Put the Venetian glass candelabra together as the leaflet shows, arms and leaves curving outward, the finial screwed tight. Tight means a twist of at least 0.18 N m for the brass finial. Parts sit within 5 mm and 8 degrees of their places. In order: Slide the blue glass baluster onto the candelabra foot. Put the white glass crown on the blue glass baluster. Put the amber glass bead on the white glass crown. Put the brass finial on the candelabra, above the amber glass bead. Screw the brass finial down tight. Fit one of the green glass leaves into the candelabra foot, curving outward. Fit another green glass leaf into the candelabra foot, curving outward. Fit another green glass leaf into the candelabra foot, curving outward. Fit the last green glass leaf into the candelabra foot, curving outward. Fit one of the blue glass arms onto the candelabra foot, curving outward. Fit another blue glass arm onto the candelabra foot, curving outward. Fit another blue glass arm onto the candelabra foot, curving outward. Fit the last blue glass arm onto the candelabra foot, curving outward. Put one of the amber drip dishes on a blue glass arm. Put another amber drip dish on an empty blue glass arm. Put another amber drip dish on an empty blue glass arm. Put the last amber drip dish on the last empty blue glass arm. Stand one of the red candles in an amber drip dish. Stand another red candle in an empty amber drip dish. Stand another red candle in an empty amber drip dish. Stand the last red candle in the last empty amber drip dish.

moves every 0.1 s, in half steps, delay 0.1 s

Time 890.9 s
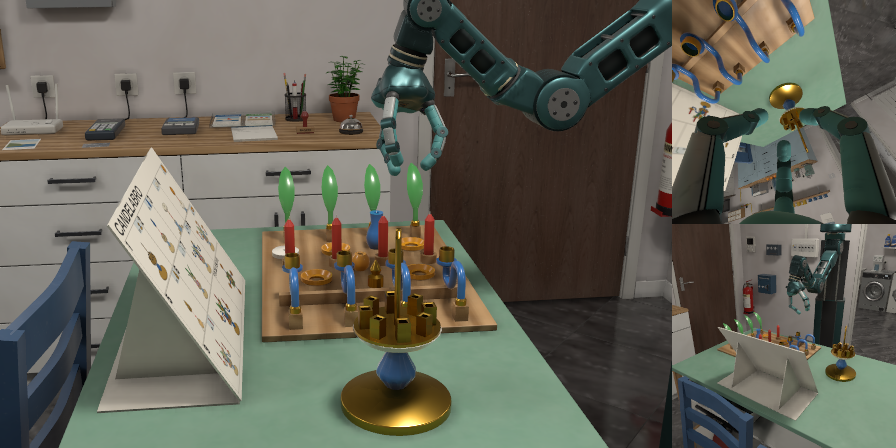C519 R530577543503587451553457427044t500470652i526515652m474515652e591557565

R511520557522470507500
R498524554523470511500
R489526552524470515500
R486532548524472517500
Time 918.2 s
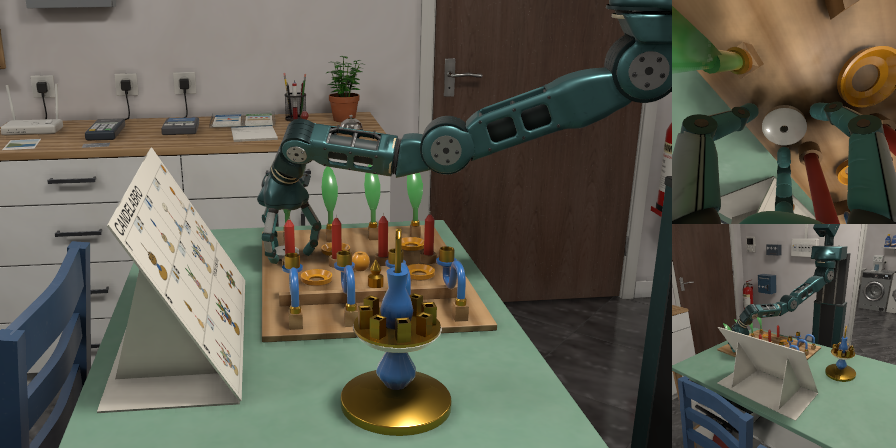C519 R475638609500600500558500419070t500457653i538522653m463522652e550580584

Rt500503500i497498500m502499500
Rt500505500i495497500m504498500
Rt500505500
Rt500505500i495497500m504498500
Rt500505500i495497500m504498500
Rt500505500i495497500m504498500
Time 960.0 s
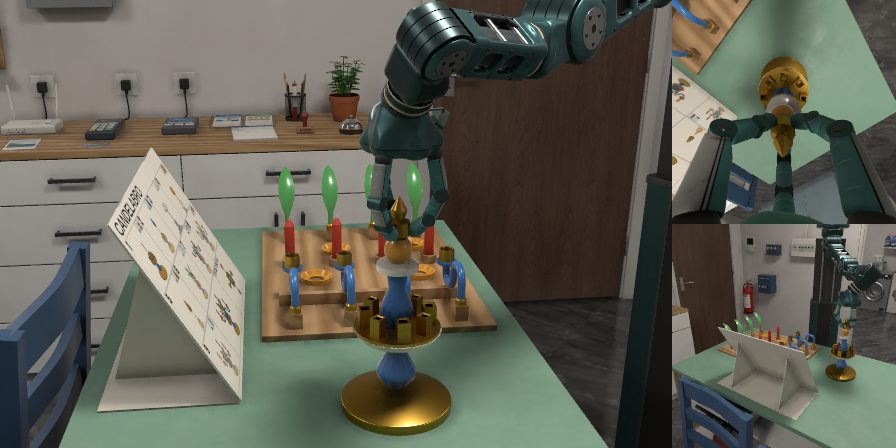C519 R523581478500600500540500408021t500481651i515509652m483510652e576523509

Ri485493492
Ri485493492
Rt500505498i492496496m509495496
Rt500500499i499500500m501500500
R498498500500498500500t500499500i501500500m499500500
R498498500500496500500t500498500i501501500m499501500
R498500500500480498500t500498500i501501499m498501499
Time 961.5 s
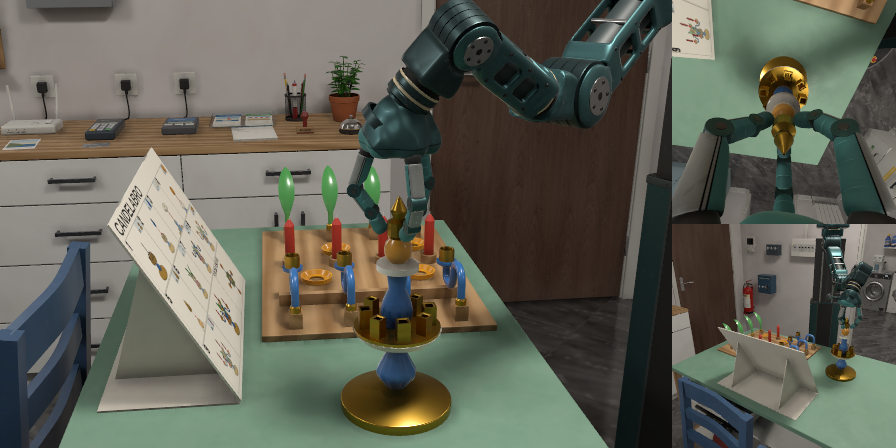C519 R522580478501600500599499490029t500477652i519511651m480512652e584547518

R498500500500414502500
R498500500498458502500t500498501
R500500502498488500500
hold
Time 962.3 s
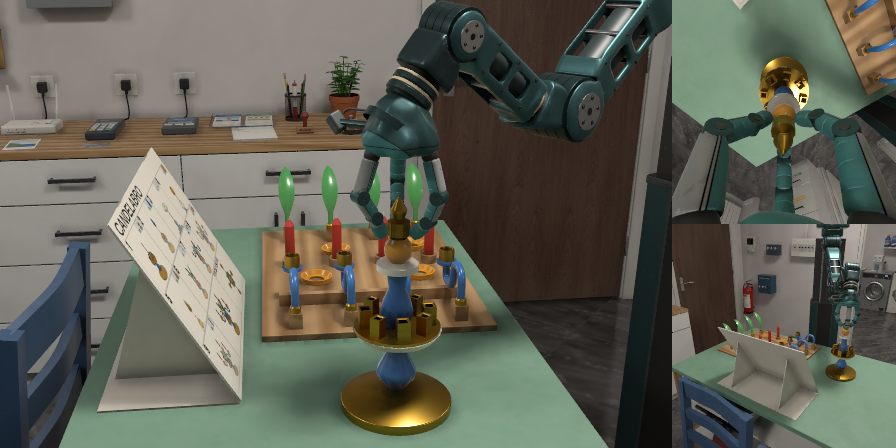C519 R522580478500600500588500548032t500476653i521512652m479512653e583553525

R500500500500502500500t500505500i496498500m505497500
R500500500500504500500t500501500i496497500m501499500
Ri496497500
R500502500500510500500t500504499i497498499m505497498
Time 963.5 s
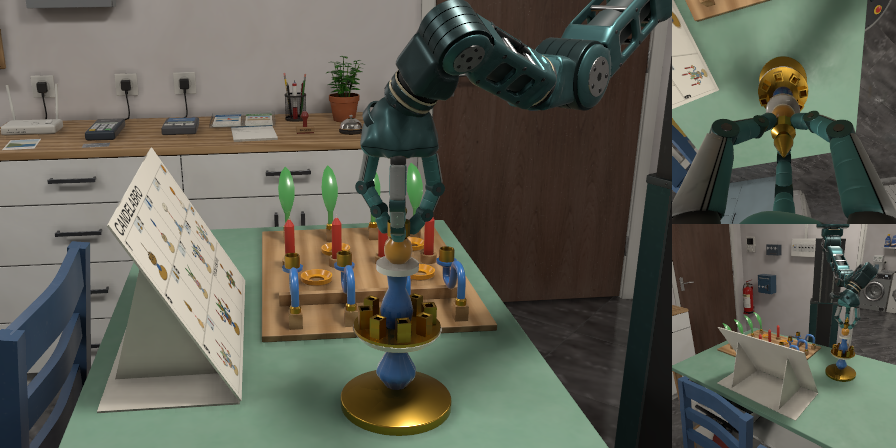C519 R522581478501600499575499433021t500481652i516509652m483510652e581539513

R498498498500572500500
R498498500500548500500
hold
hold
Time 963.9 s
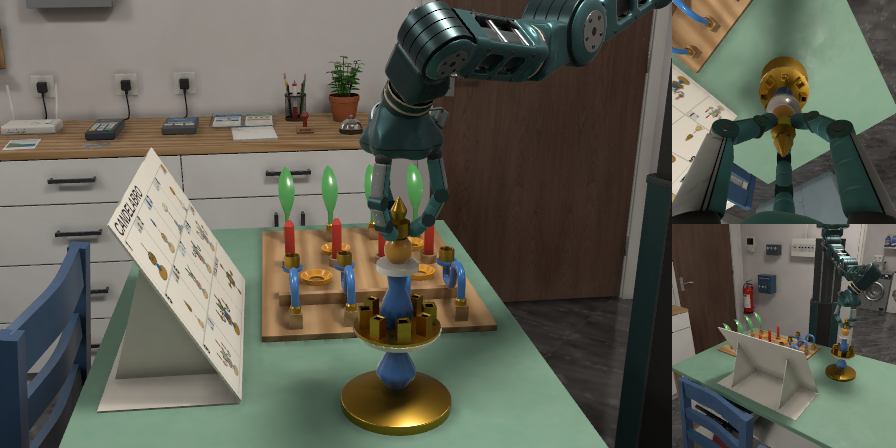C519 R522581478499600500540500409021t500481652i516509652m483510652e576524509

R498498500500500498500
hold
Rt500511495i487493493m515491492
Rt500507497i492496496m510494495
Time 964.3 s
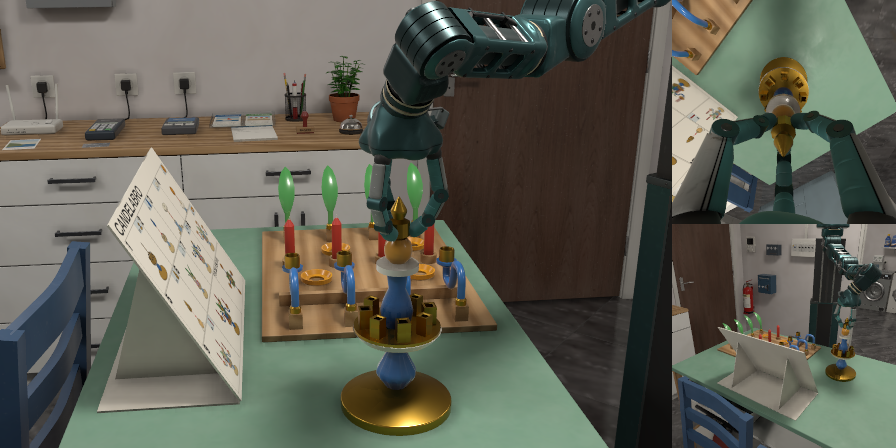C519 R522581478500600500540500408021t500481652i516509652m483510653e576522509

Rt500503499i497498499m504497499
R498498500500498500500t500499500i501500500m499500500
Rt500499500
R498500500500494500500t500498499i501501499m499501499
R500500498500470500500t500498499i501501499m498501499
R500500500500442500500t500496500i502501500m497502500
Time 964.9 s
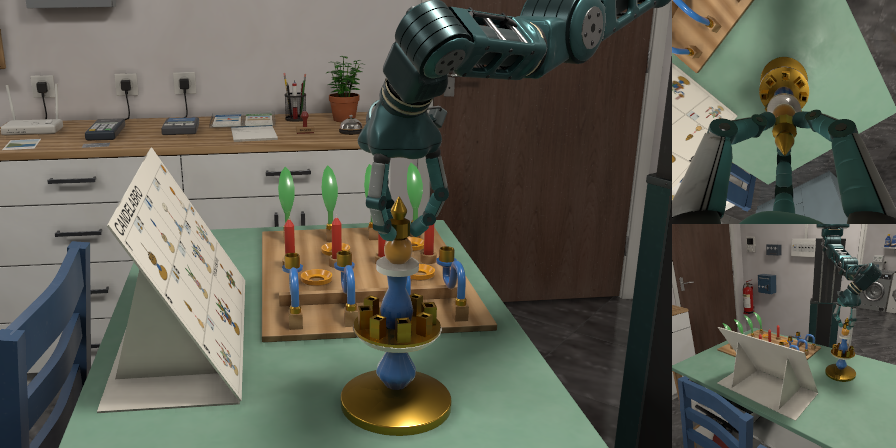C519 R522580478500600500544500410026t500479652i518511652m481511653e576523509

R502502502500422500500t500497500i502501499
R502502502500406500500i501501500
R502502502500392500500
R500500502500386500500i501501501
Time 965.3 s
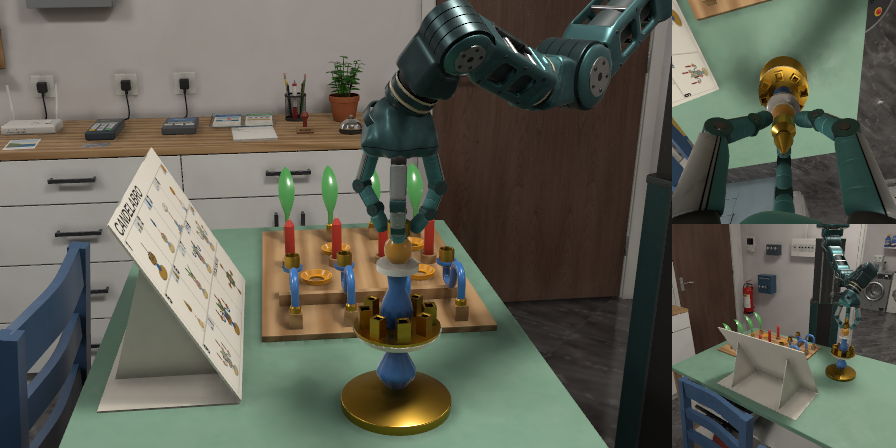C519 R522581478500600500586500449031t500476652i520512652m479512653e581539513

R498500502500384500500
R498500502498384500500
R498500502498392500500
R498500500498430500500
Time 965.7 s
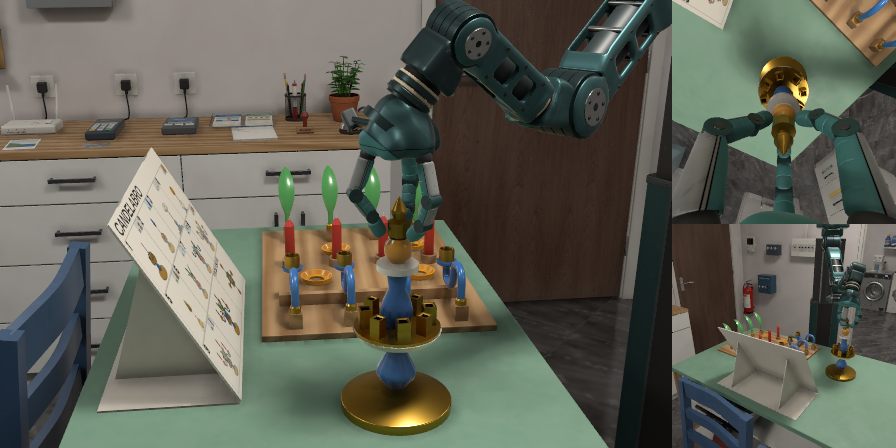C519 R522581478500600500596500528032t500476652i521512652m479512653e584550521

hold
R500500500500496500500
R502500500
Rt500502501i498499500m503498500
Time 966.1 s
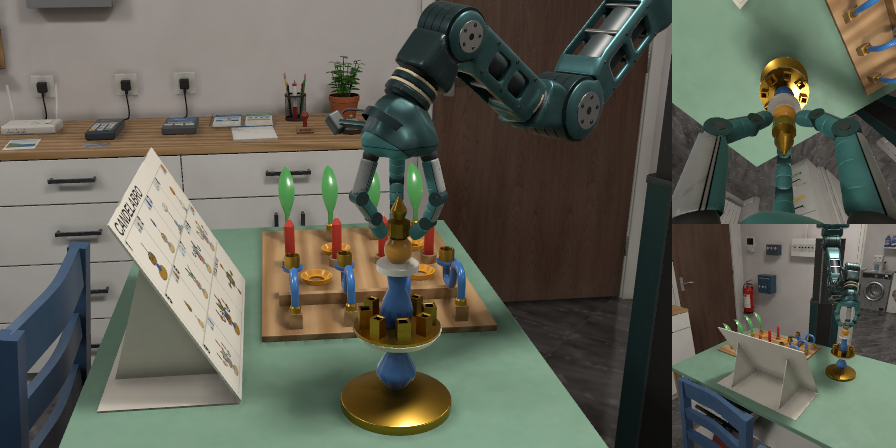C519 R522580478500600500588500548032t500476652i521512652m479512653e583552524

Rt500504501i496497500m505497500
R500500502500502500500t500504500
R500500502500504500500t500506500i495497500m505497500
R500500500t500501500i495497500m501499500
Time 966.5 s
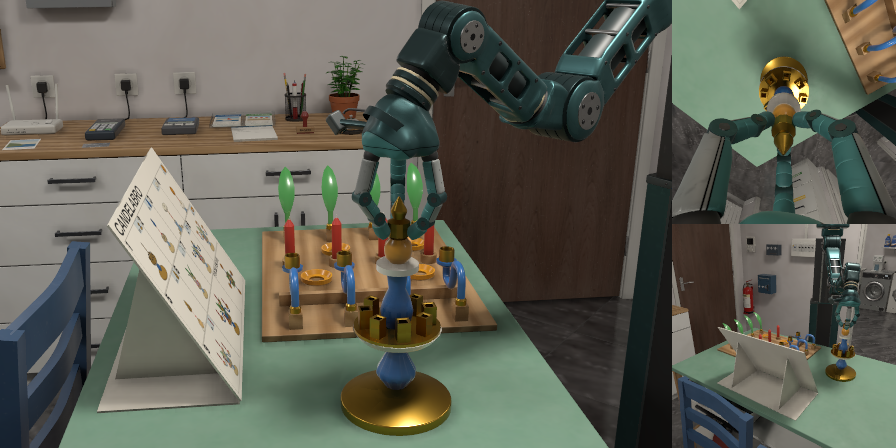C519 R522580478500600500588500547025t500478653i518510653m482510653e583552524

R500500500500502500500t500502499i499499499m502499499
R500500500500510500500t500506497i493496496m509495496
R500502500500548500500t500511495i487493493m514492493
R500500500500588498500i488493494
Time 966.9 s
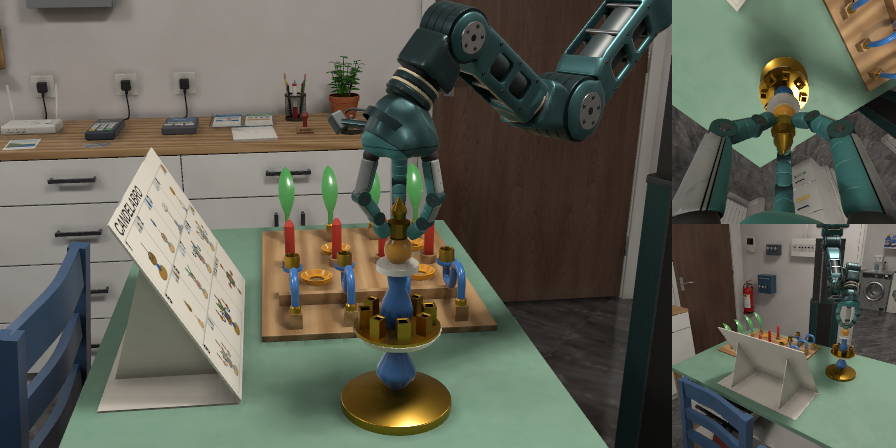C519 R522581478500600500591500541023t500480653i516510652m483510653e583552524

R500500500500610500500
R500500498502614500500t500510495i488493493m515491492
R500498498502616500500t500511495i486492493m517490491
R500498500500612500500t500513494i484491491m518490490
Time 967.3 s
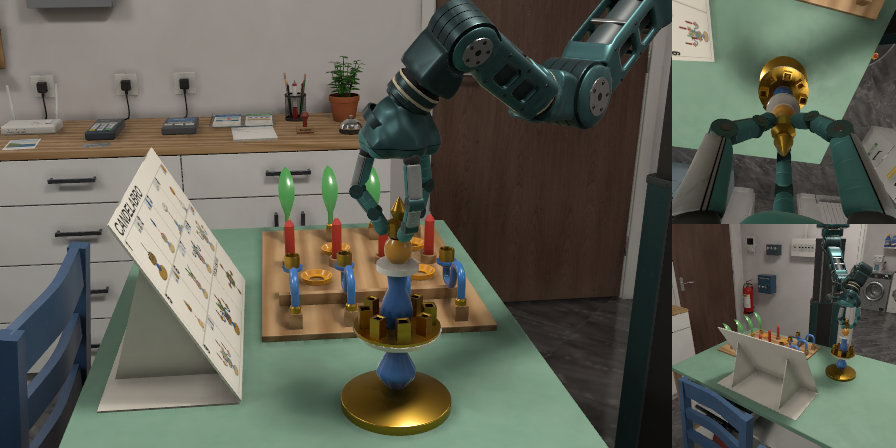C519 R522581478501600500594499467021t500481652i516509652m483510653e583546517

R500498500500600502500
R500498498502584500500
R498498498502572500500
R498498500500548500500
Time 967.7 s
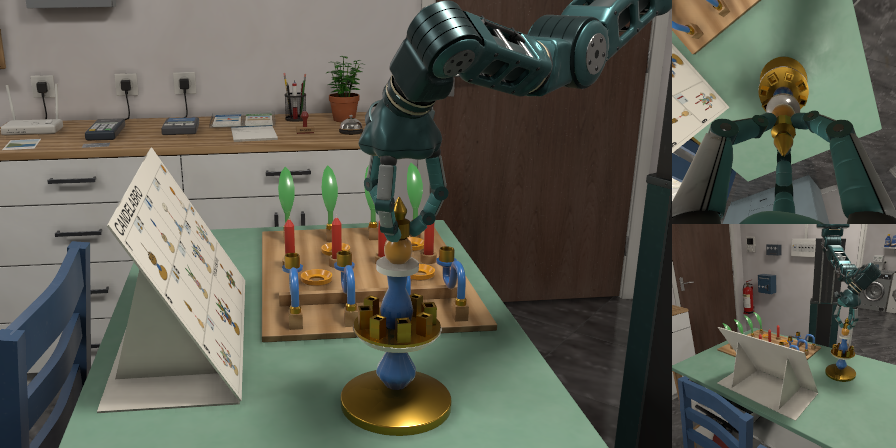C519 R522581478500600500553500415021t500481652i516509652m483510653e579531511

hold
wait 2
Rt500507497i491495496m510494495
R498498500500498500500t500501500i499499500m501499500
Rt500499500i501500500m499500500
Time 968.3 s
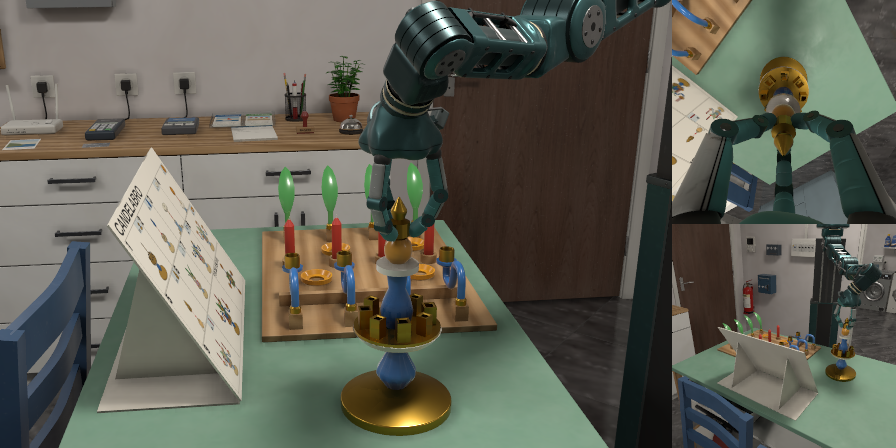C519 R522581478500600500540500408021t500481652i516509652m483510653e576523509

R500500500500492500500t500498500i501501500m499501500
R500500500500466500500t500498499i501501499m498501499
R500502500500438500500t500498499i501501499
R500502502500420500500t500497500i502501499m497502500
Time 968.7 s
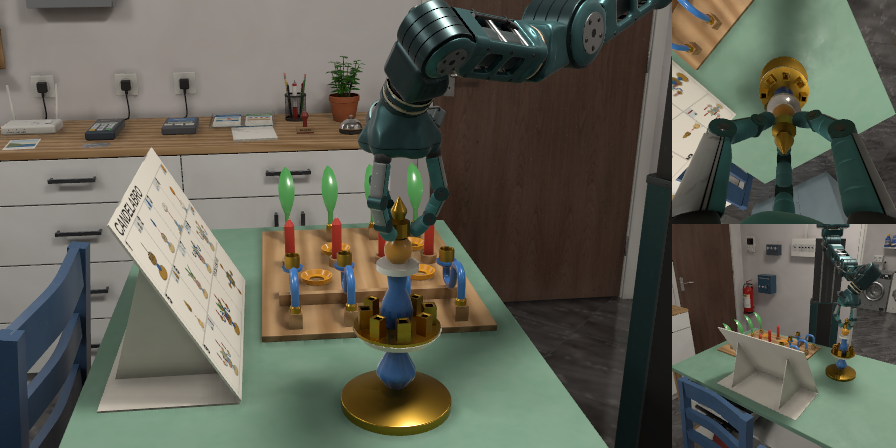C519 R522580478500600500549500413026t500478652i518511653m482511653e577527509

R502500502500406500500t500498500m498501500
R502500502500394500500i502501500m498501500
R500500502500386500500
R498500502500384500500
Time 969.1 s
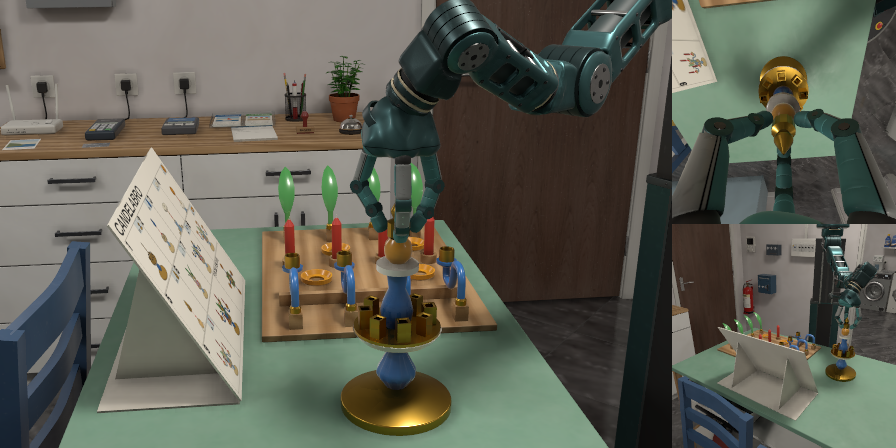C519 R522580478501600500592499460031t500476652i520512652m479512653e583543515

R498500502498384500500
R498500502498396500500t500499501
R498500500498434502500
hold
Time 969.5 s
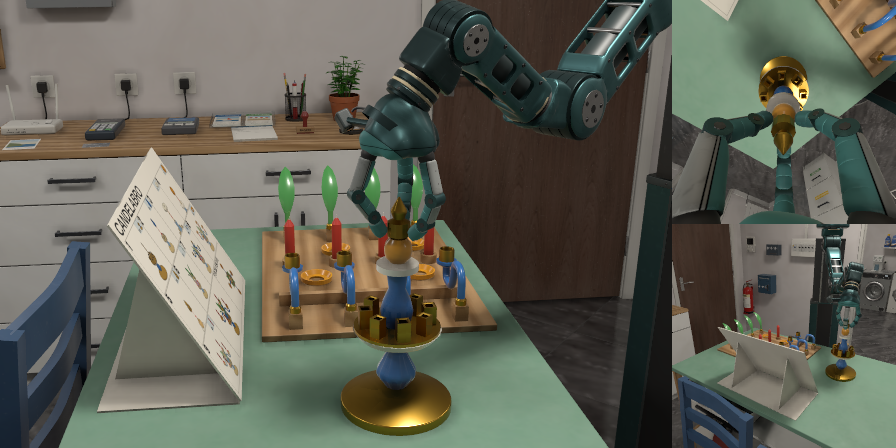C519 R522580478500600500593500538032t500476652i521512652m479512652e583552523

R500502500500496500500
hold
hold
R500500500500502498500t500504500i498499501m503498500
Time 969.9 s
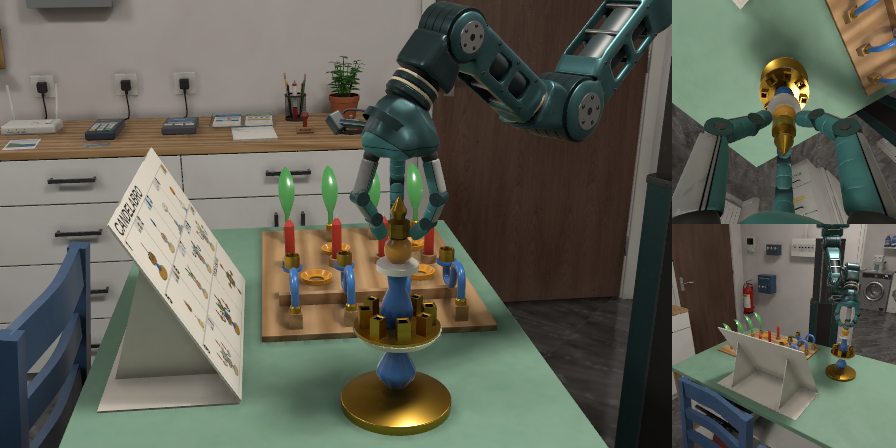C519 R522581478500600500588500548033t500475653i521512652m479512652e583552524

Rt500506500i497498501m504498500
R500500502500502500500t500506500i496498500m504498500
R502500502500504500500t500506500i495497500m504497500
R502500500t500501500i495497500m501500500
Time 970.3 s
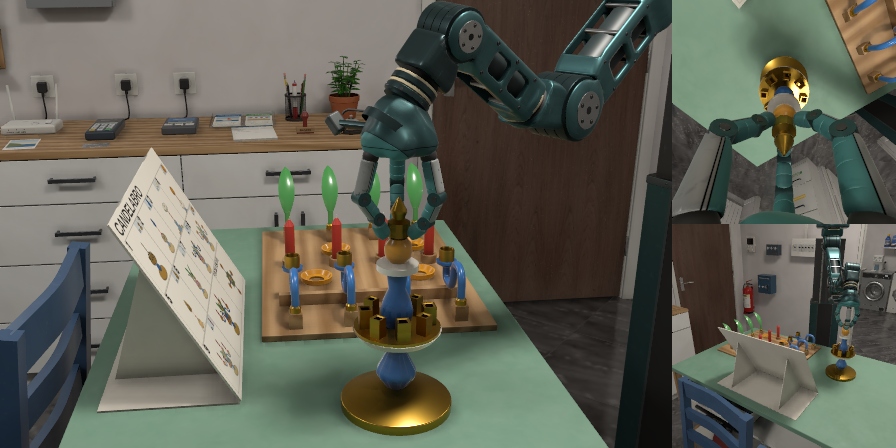C519 R522581478500600500588500547026t500479653i518511653m481511653e583552524

R502500500500510500500t500500499i498499500
R502500502500546500500t500507497i494496497m507496497
R502502500500588500500t500513494i488493493m513492493
R502500498502610500500t500515493i486492491m516490491
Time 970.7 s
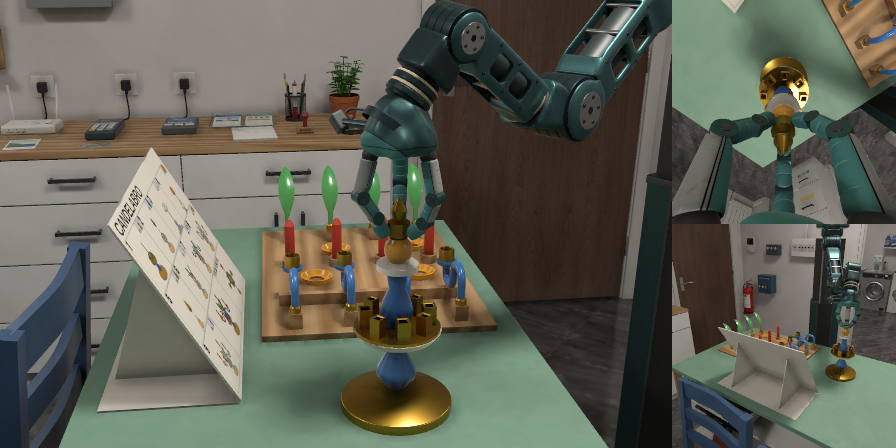C519 R522581479500600500594500535024t500479653i516509653m482511653e584552523

R502500498502614500500t500515493i485491491m517490490
R500498498502616500500m517490491
R500498498500614500500t500514494
R500498498502600502500
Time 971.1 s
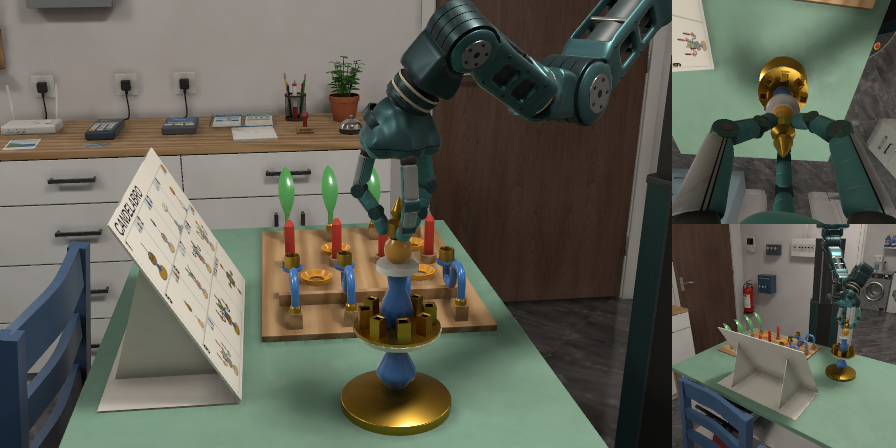C519 R522581479501600500591499458021t500482652i515509652m483510652e582543516

R498498498502586502500
R498498498500574500500
R498498498500548500500
R498498498500520500500
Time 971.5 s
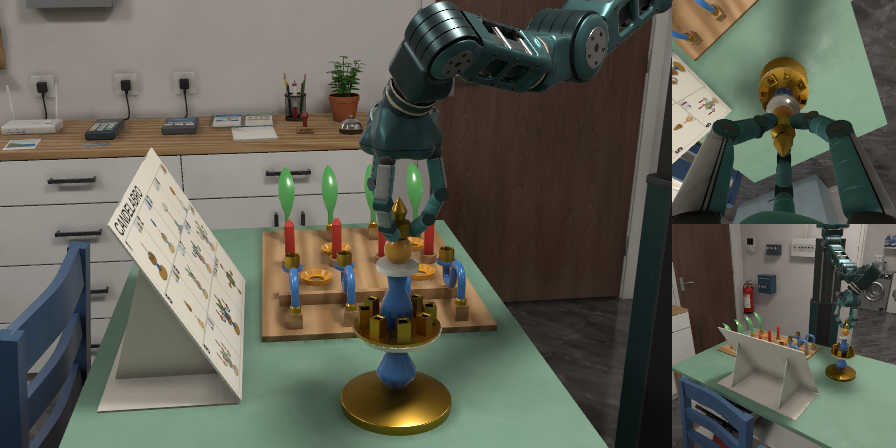C519 R523581478500600500548500412021t500482652i515509652m483510652e577527510

hold
hold
Rt500508497i491495496m510494496
Rt500501500i499500500m501499500
R498498500500498500500t500499500i501500500m499500500
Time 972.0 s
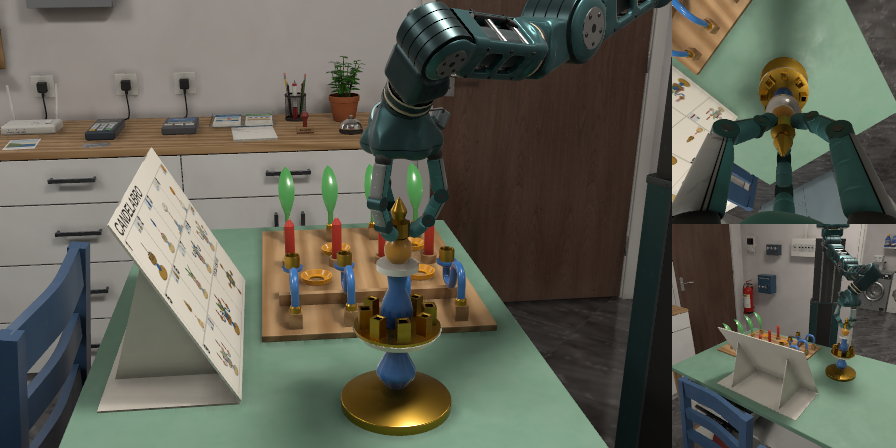C519 R523581478500600500540500408021t500481653i516509652m483510652e576523509

R498498498500492500500t500499500i501501500m499501500
R498500498500466498500t500498499i501501499m498501499
R498500500500438498500t500498499i502501499
R500500502500420500500t500496499i503501499m498501500
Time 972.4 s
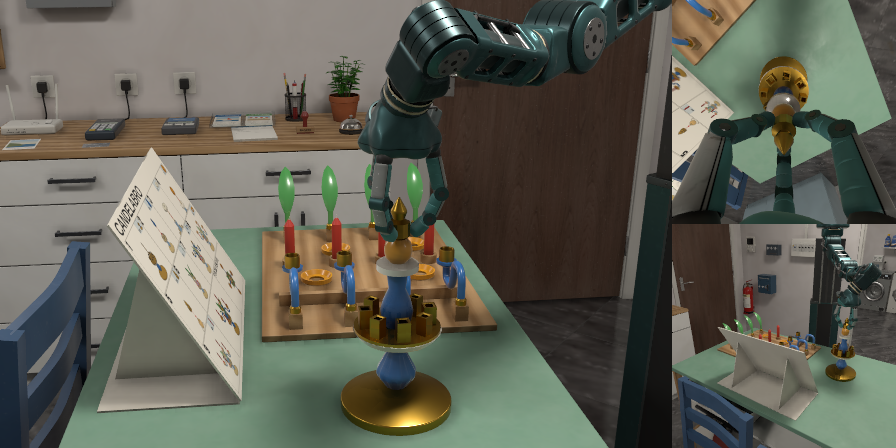C519 R522581478501600500554500416026t500478653i518510653m481511652e577526509

R502500502500404500500t500497500
R502500500500392500500
R498500502500386500500
R498500502498384500500
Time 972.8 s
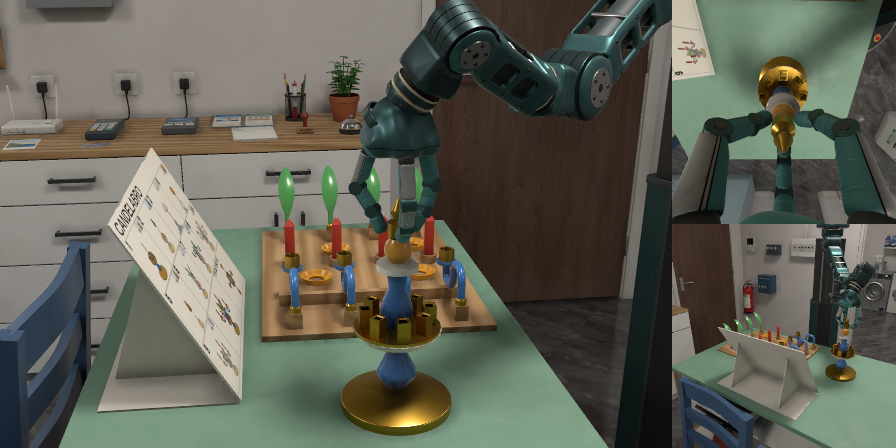C519 R522580478501600500595499470031t500475652i520512652m480512652e582543515

R498502502498384500500m499501500
R498500502498396502500i501500501
R498500502498436502500
R500500500500476500500
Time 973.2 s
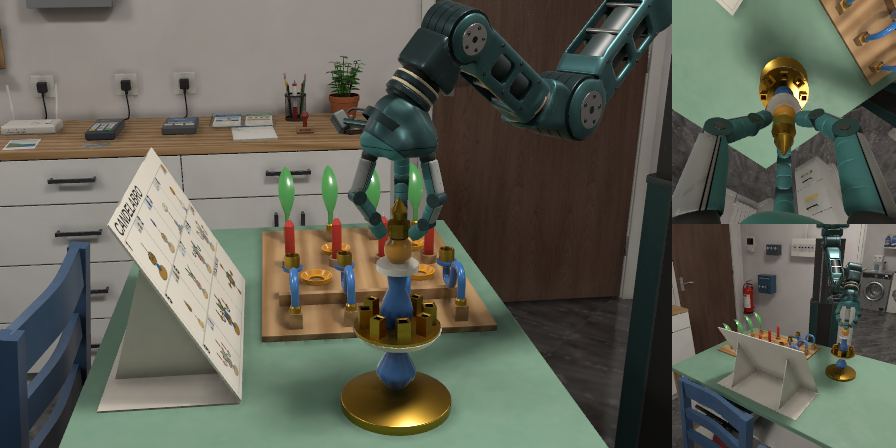C519 R522580478500600500590500544033t500475652i521512652m479512652e583552523

hold
hold
Rt500503500i496498500m503498500
Rt500505500i495497500m504498500
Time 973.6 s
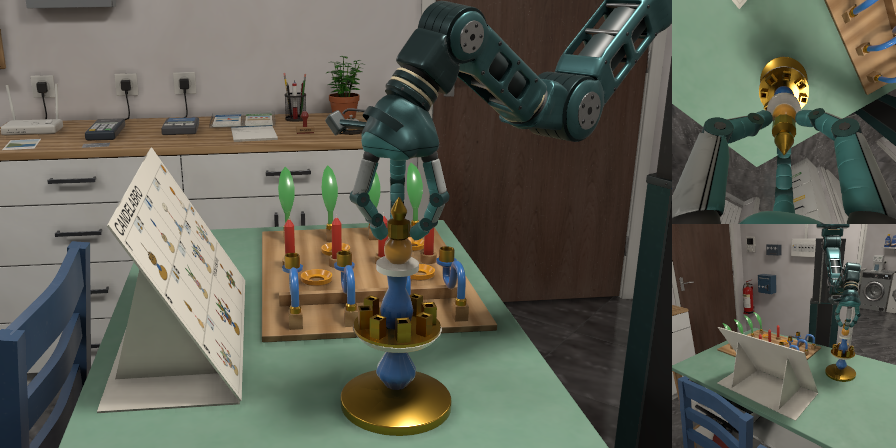C519 R522581478500600500588500548033t500475652i521512653m478512652e583552524

R500500502500502500500t500505500i495497500m504498500
R500500502500504500500t500505500i495497500m504497500
Rt500501500i494497500m505497500
R502500500500510500500t500503498i495497497m504498498
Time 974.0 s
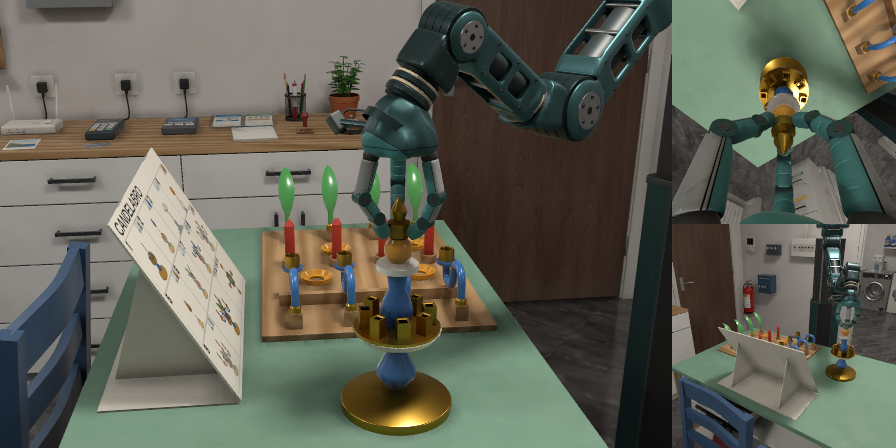C519 R522580478500600500589500546024t500480653i517510653m482510653e583552524

R502500500500546500500t500508496i489494494m510494495
R500502500500588500500t500514494i484491490m515491491
R500500498500610500500t500514494i484491490m516490491
R502498498500616500500
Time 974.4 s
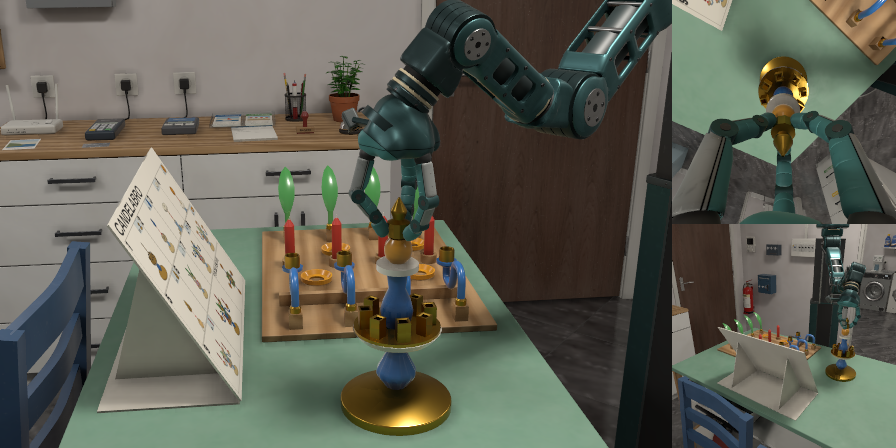C519 R522581479500600500600500507021t500481652i515509652m483510652e584551522

R502498498500616500500m516490491
R500498498502612500500
R500498498502598500500
R498498498502586500500
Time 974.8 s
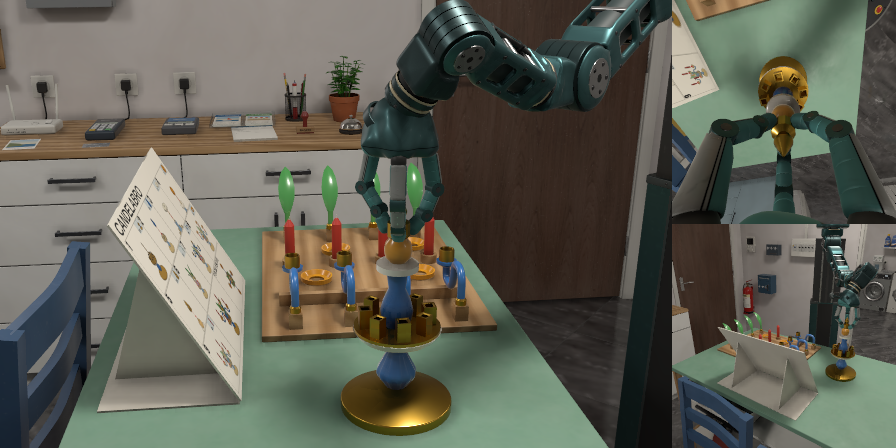C519 R522581478501600499575499434021t500481652i515509652m483510652e581540514

R498498498500574500500
R498498500500548500500
R498498500500520500500
hold
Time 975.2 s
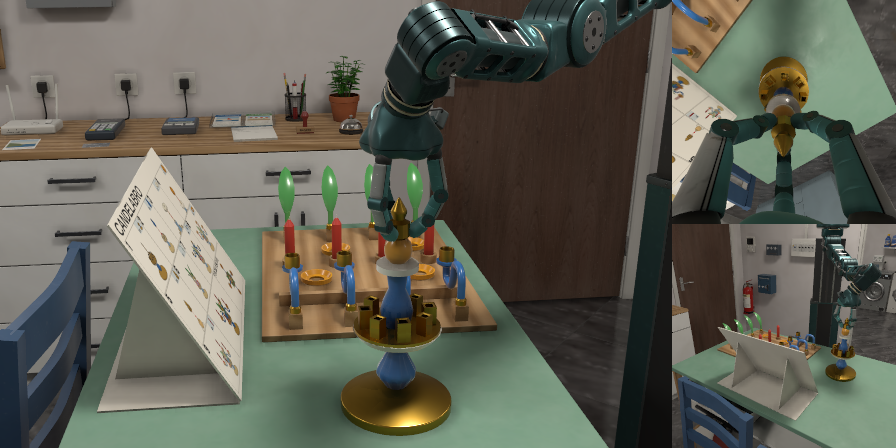C519 R522581478500600500541500409021t500481652i515509652m483510652e576524509

hold
Rt500509496i487493493m513492493
R498498500500498500500t500504499i495497498m505497498
Rt500499500i501500500m499500500
R498498498500492500500t500499500
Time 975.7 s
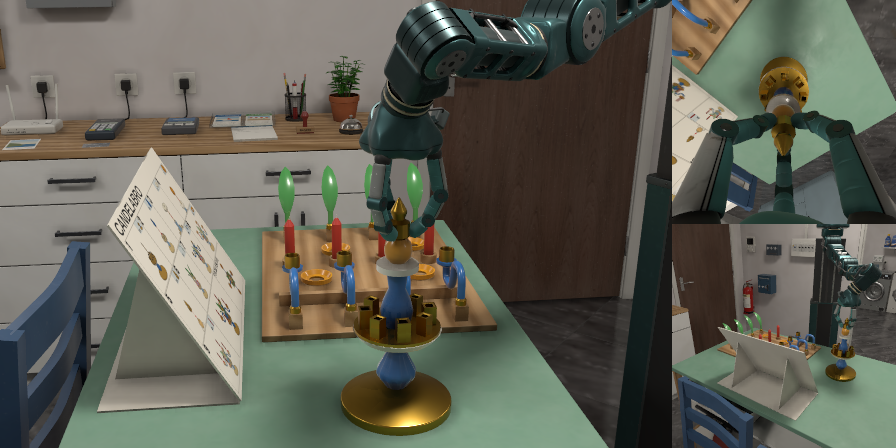C519 R522581478500600500540500409022t500481652i516509653m483510652e576523509

R498498498500466498500t500498500i501501500m499501500
R500500500500438498500t500498499i501501499m498501499
R500502502500420500500t500497499i502501499m497502500
R502502502500406500500i502501499
